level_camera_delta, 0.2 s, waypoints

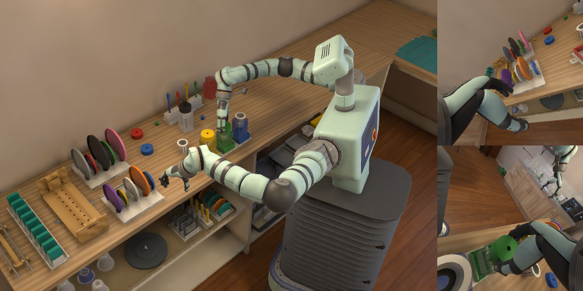R 24 1236 1455, 6 100 0, -30 2 -95, 48, tips 12 9 104, 21 70 105, 5 70 105. L -144 1160 1050, 0 100 0, 94 0 -34, 60, tips 13 -3 104, 20 -75 105, 6 -76 105. Base. Camera 1361, 0 68 73, 100 0 0

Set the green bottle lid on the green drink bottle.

R499502500501500505485t502517498i499491499m500492498 L500500500500500500501t500500500i500500500m500499500 B500500500
